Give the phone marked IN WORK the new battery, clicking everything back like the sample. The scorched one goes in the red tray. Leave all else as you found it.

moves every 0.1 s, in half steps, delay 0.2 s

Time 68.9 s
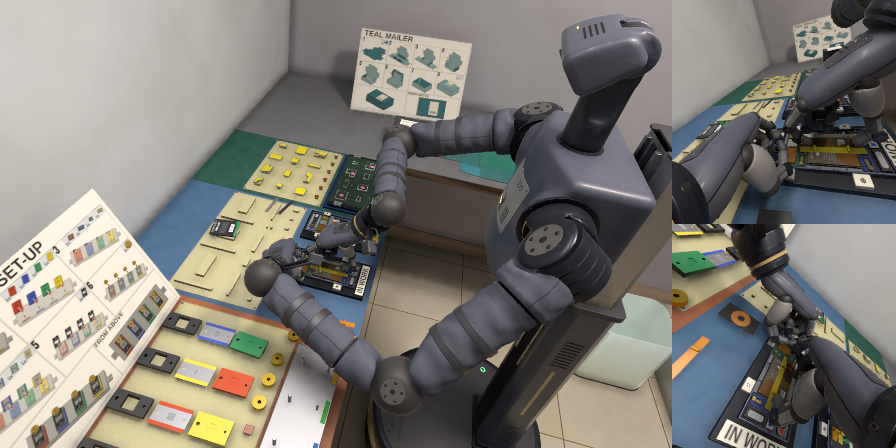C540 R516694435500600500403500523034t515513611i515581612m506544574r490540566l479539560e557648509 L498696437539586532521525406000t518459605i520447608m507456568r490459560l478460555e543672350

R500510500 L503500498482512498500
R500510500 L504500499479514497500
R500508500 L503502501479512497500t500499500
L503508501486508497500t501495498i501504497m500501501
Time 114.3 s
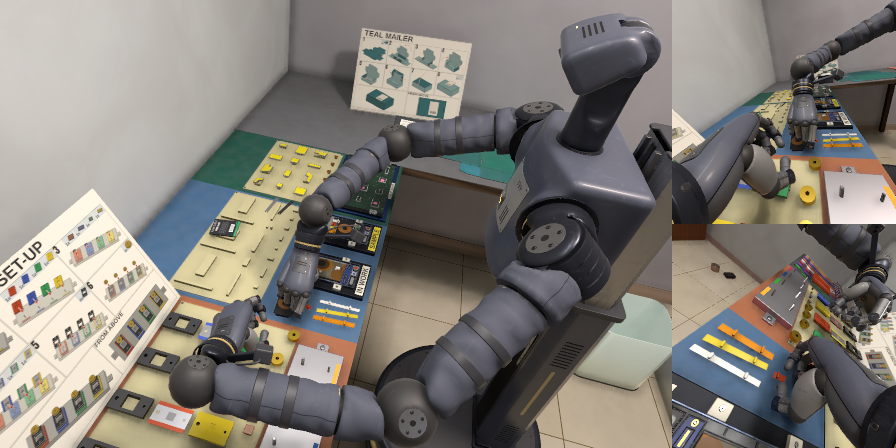C540 R502702410499600495476495403010t518529606i517565608m506543573r490540565l478540558e552643500 L485681381546578543521538410006t517468606i518438608m507456575r490460566l479461559e542659331

R501462504500502500500t500502500i500499500m500501500l501499501 L511500512493492504500
R499442513500506500500t500502499i500497499 L518500519490484507500
R495438525498516501500t500500501i500498500m500500501 L522500526487480509500
R491462540498526501500t500499500i500498499 L526500528483476511500
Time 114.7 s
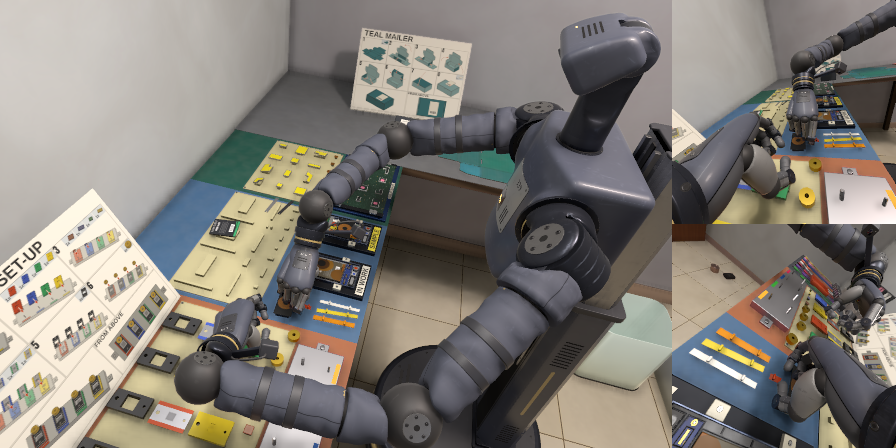C540 R501694412499600495474495404007t518532606i518563608m506544574r490540566l479539559e551639503 L487681384540581542526534410006t517468606i518438608m507456575r490460566l479461559e547660327

R488488551500532500500t500500501i500499500e511476548 L527498533482474512500e545498453
R487496557501536502500t500501499i500498499 L528500534482474512500e540492456
R487496557499536503500t500504498i500496498m500500498r500501498l500501498 L528502534483476511500e534490465
R488498554498536501500t500501500i500499500m500501500r500501500l500501500 L527500533484476513500e529488471
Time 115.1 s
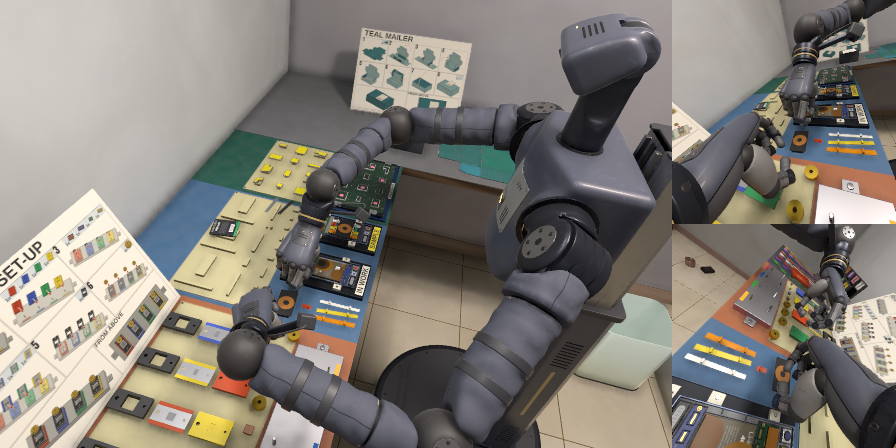C540 R499689420497600495456494411006t518531607i518562607m506543574r490540566l479539560e553633513 L491681389527589537539525411006t517468606i518438608m507456575r490460566l479461559e557660318

R488500554500536500500i500501501m500500501r500500501l500500501 L528500534483476514500e522488476
R489498555501536502500 L528502534482474512500
R487496557499536503500m500500501 L528502534483474511500
R486496555498536501500 L528500534483476511500
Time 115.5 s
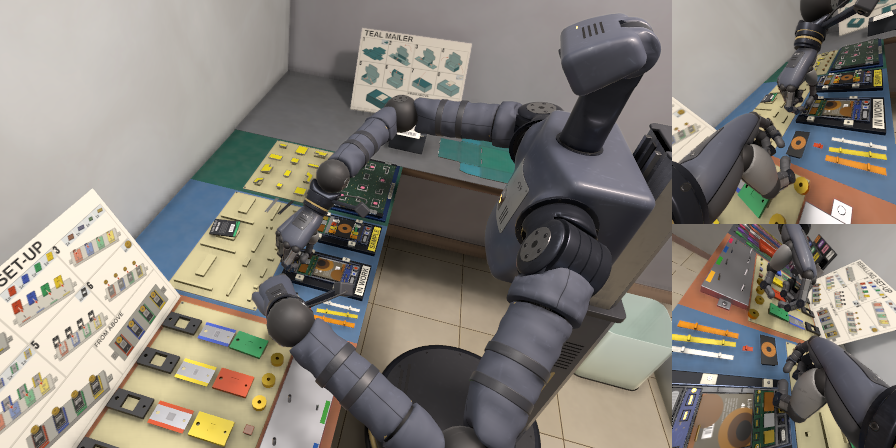C540 R496688433495600495433493426004t518533606i518561608m506543574r490540566l479539560e557632522 L497682397512595528553518417006t517468606i518438608m507456575r490460566l479461559e561658312

R488498554500536500500 L528502534482476512500
R488500554500536500500 L525502534482474512500
R486498555499536503500 L525502534482474512500
R486498555501536502500 L525502534482474512500
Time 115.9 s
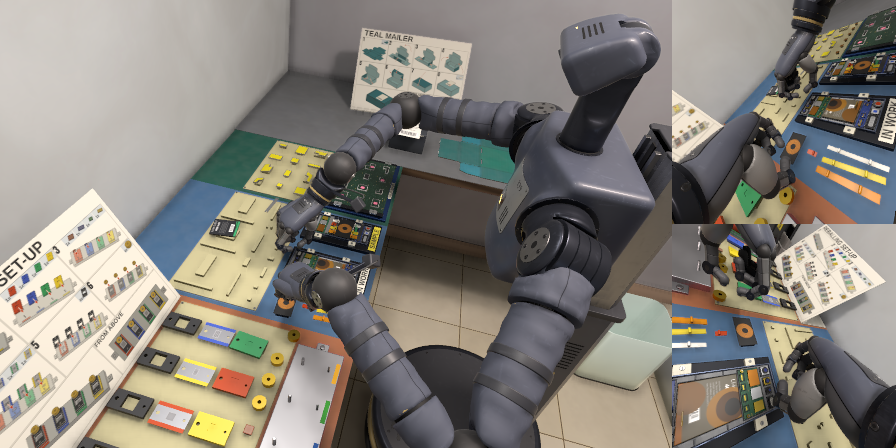C540 R493687445493600497415492448005t518533606i518561608m506543574r490540566l479539560e561634528 L502683404499599516567513426006t517468606i518438608m507456575r490460566l479461559e561660315

R489498555500536500500 L525502534482474512500
R488498554498536501500 L523502535482474512500
R486498555501536502500 L523502535482476512500
R488498554501536502500e506496508 L525502534482476512500
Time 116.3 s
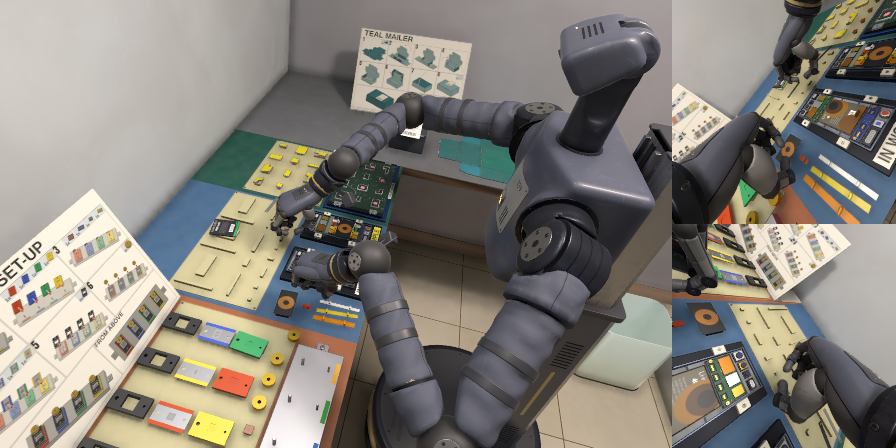C540 R490687457491600498404491473005t518533606i518561608m506543574r490540566l479539560e565636532 L507683411488599501579510440006t517468606i518438608m507456575r490460566l479461559e556669326

R488496554501536502500 L525502534482474512500
R486496555501536502500 L524502537480474513500
R488498551498532501500 L522504533481478511500
R491500537500524500500 L516502523486484507500
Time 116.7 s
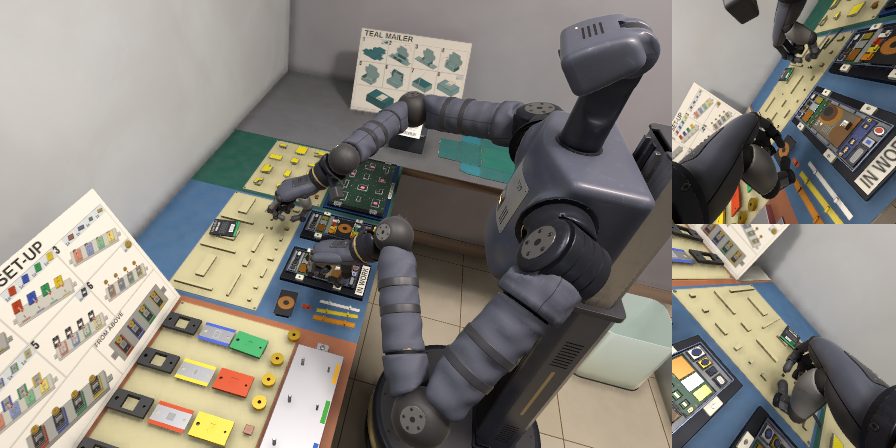C540 R487686471489599501401489504005t518533606i518561608m506543574r490540566l479539560e566635534 L513683419479596482589511457006t517468606i518438608m507456575r490460566l479461559e550676345

R495500525501518502500 L512500521493490507500e499514549
R496498519501516502500 L511492541499498510500e569568589
R496498522500514500500 L511494531498494508500e659610637
R494498531500518500500 L516510502485480503500e671584634
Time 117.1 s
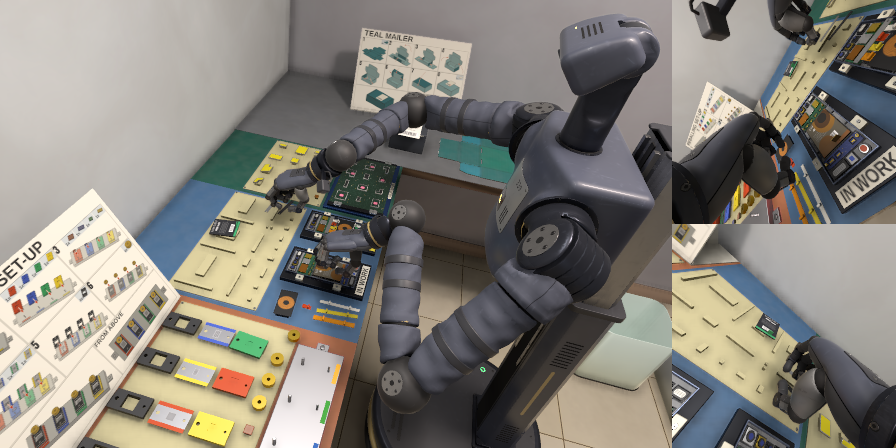C540 R485686478489599503402488519005t518533606i518561608m506543574r490540566l479539560e567636534 L515683424475594475592514463006t517468606i518438608m507456575r490460566l479461559e554684361

R492496542501526502500 L520516501477472506500e593530589
R490498536501526502500 L521516524481476511500
R491500526500518500500 L518528541487484509500
R494500516500510500500 L515532540493492504500e499498520
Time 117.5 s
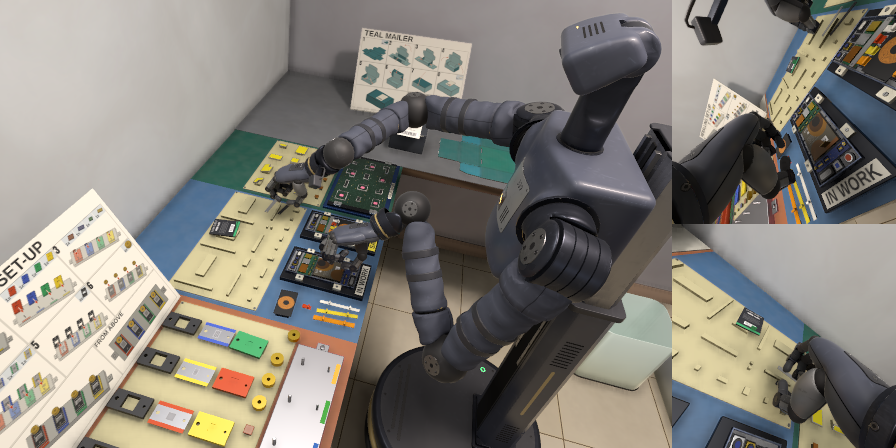C540 R484685485489599504407488534005t518533606i518561608m506543574r490540566l479539560e567636534 L520684428476589462596515475006t517468606i518438608m507456575r490460566l479461559e576694382

L511528531e489496505
L504518517e489496498
R501500497500500500500 L501508504500500500500e494498499
Le497500499
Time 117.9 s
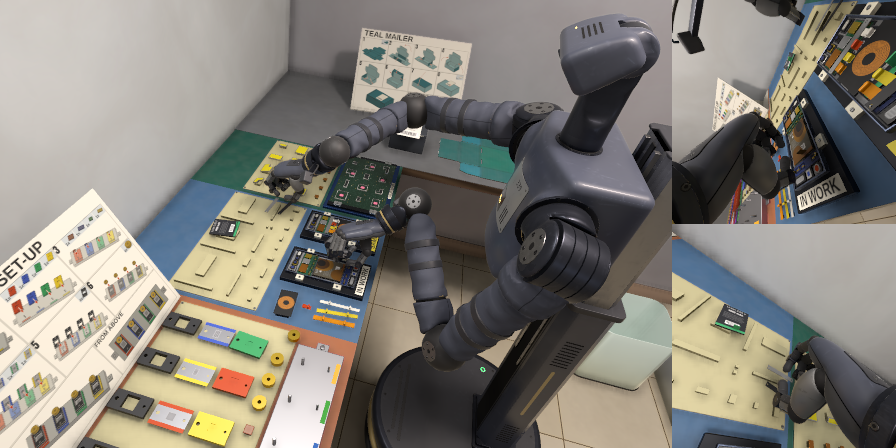C540 R483686488489599505409488541005t518533606i518561608m506543574r490540566l479539560e567636534 L523690435476587457597517480006t517468606i518438608m507456575r490460566l479461559e576694385

hold
hold
L501506497
L502512492
